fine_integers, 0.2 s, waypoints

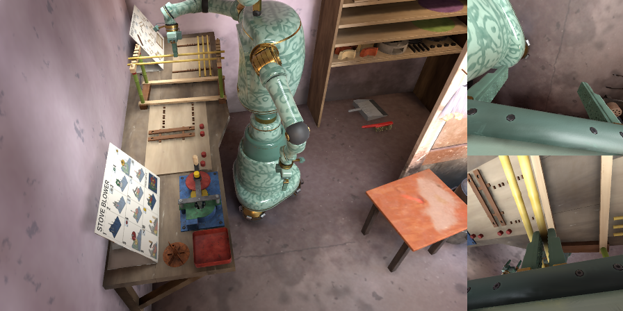R 448 -209 1084, 2 25 -97, -7 -96 -25, 10. L -22 361 636, 6 -4 -100, 8 100 -4, 110. Base. Camera 310 1436 2020, -6 -68 -73, -99 13 -4
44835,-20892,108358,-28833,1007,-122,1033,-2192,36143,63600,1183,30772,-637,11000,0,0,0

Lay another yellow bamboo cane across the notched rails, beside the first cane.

45026,-21013,107713,-28852,937,-170,33,-2188,36147,63600,1184,30772,-638,11000,4,-1,1
